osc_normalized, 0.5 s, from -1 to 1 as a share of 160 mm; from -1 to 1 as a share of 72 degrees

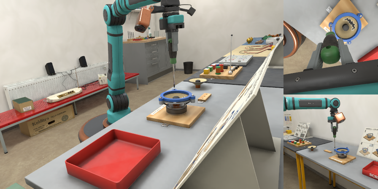R 731 -60 264, 0 0 -100, 98 -22 0, 31. Camera 1368 -647 346, -80 53 -30, 57 82 -8

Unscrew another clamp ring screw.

[-0.004, 0.009, -0.061, -0.003, 0.000, -0.707, 0.61]
